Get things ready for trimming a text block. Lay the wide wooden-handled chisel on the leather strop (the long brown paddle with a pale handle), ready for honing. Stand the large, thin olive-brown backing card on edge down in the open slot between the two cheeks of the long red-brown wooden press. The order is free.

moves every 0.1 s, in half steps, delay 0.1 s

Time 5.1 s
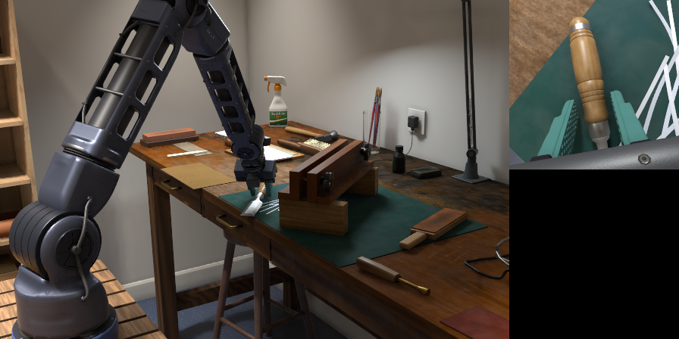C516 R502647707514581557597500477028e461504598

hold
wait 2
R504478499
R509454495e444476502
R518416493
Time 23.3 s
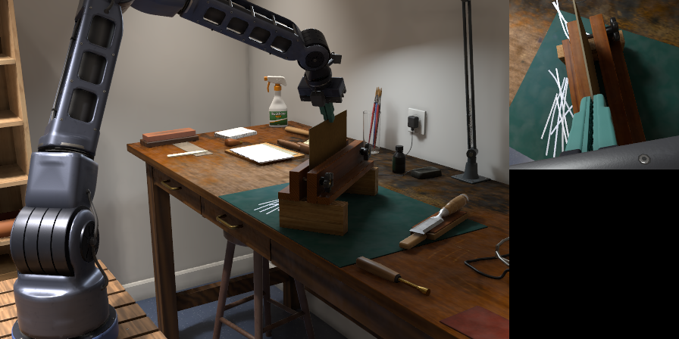C516 R549590681524584548590499456002e426497606

R496586501
R497574500
R497562500
R497546500e507514518
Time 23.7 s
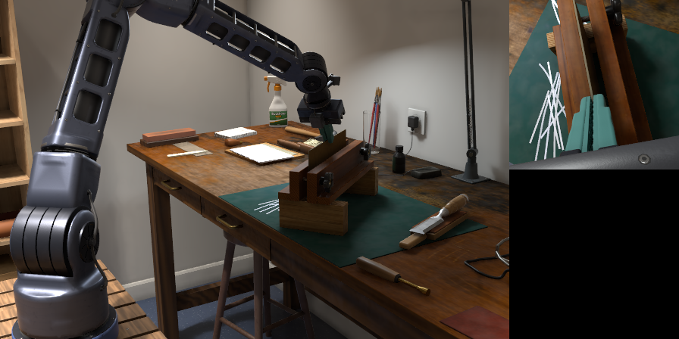C516 R548603681525584548590499456002e429500609

R500534500
R500522500
hold
hold
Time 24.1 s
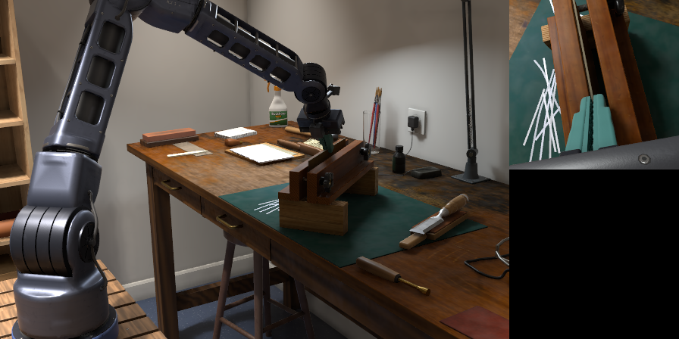C516 R548609681525584548590499456002e430501611

hold
hold
R500498500500500500518
hold
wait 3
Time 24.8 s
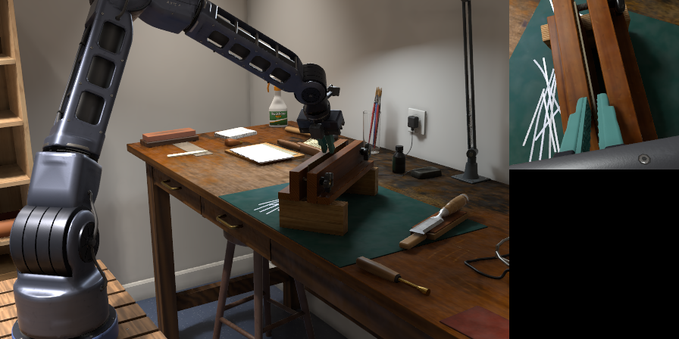C516 R548609681525584548590499456019e430502612

hold
R497490497500500500506
R495472491
R492444484500500500512
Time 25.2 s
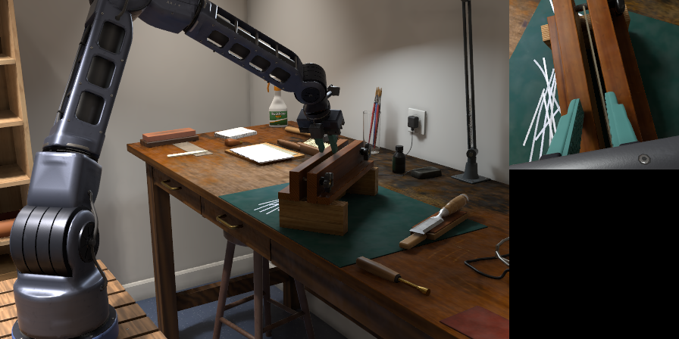C516 R548608681525584548590499456026e430502612

R487418475
R484402472500500500508
R484400469
R487414475500500500504
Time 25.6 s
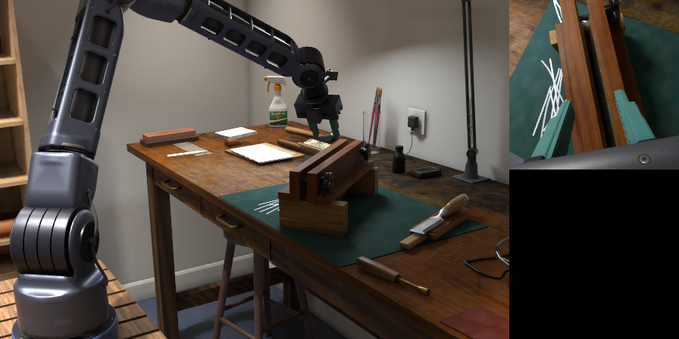C516 R546596677525584548590499456046e426497606

R491434479
R494456487
R495476494
hold
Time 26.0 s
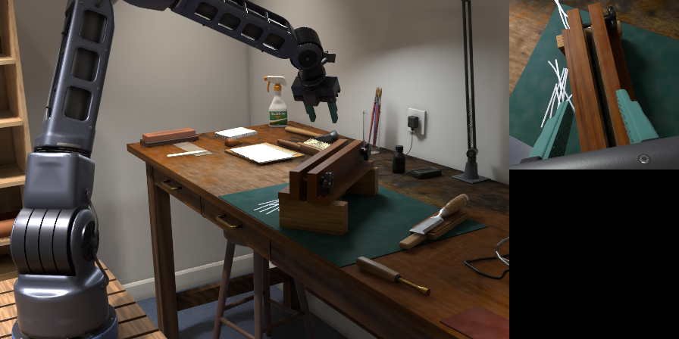C516 R545586674525584548590499456050e423493599

hold
hold
hold
hold
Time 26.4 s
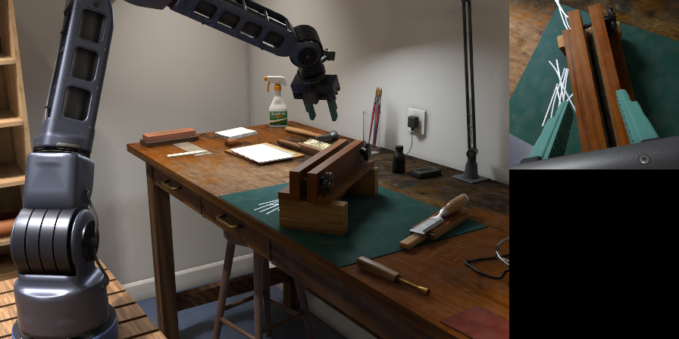C516 R544585674525584548590499456050e422492598

hold
hold
hold
hold
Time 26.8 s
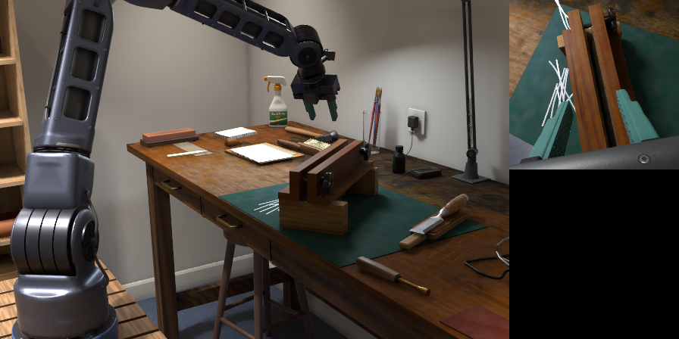C516 R544585674525584548590499456050e422492598

done
